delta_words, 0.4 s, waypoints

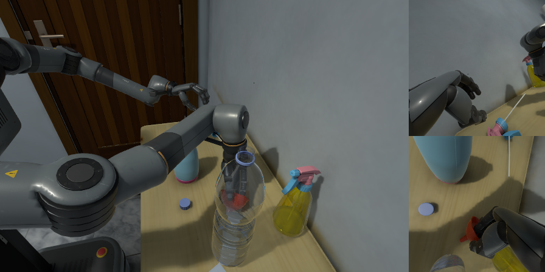R 81 498 388, -2 71 -71, 27 68 68, 8, tips 17 33 123, 24 57 125, 6 57 124, -14 61 121. L -13 441 795, 64 62 -46, -69 73 3, 36, tips 17 -20 123, 26 -73 125, 6 -73 124, -15 -73 121. Camera 1302, 1 60 80, 100 -1 0

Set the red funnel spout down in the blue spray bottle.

R right 0 close 8t500507499i500493498m500495500r501489500 L right 0 open 1t500500500i500500500m500500500r500500500
